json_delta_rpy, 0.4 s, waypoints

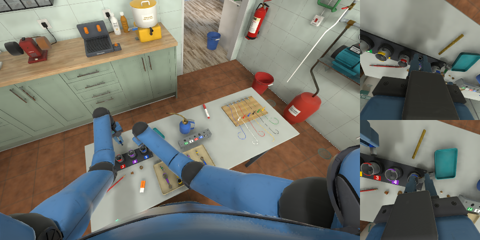R 524 168 928, 24 15 -96, 67 -74 5, 26. L 546 311 920, -16 -10 -98, 52 -85 0, 11. Base. Camera 102 -8 1725, 57 -6 -82, -11 -99 0

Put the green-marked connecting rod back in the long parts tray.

{"right": {"position": {"x": -0.7, "y": -1.3, "z": -6.9}, "rotation": {"roll": 0.0, "pitch": 0.1, "yaw": 0.0}}, "left": {"position": {"x": 0.0, "y": -0.1, "z": 0.1}, "grip": 0.00}, "base": {"forward": 0.1, "left": 0.0, "turn_left": 0.0}}
